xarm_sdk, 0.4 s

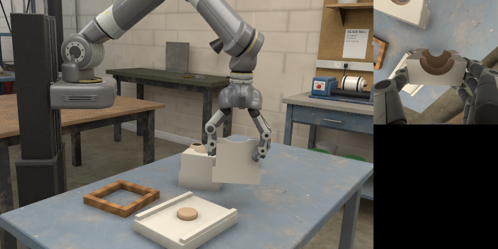R 508 -426 173, 1 -1 -100, 98 -20 1, 108, tips 0 -67 177, 30 65 178, 0 65 178, -30 45 178. Base. Camera 242 -1331 459, 14 96 -23, 99 -13 3
arm.set_servo_cartesian([508.4, -425.5, 172.7, 179.6, 0.2, 78.6])
arm.set_gripper_position(605)
arm.move_thumb(0.0, -66.7, 176.5)
arm.move_index(30.3, 65.1, 178.4)
arm.move_middle(0.0, 65.0, 178.1)
arm.move_ring(-30.3, 44.9, 177.8)
base.move(0.0, 0.0, 0.0)

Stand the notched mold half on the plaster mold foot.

arm.set_servo_cartesian([413.1, -490.5, 176.8, 180.1, 0.3, 54.3])
arm.set_gripper_position(521)
arm.move_thumb(0.0, -45.5, 176.9)
arm.move_index(30.3, 46.6, 178.4)
arm.move_middle(0.0, 46.1, 178.1)
arm.move_ring(-30.3, 45.2, 177.6)
base.move(0.1, 0.0, 0.0)
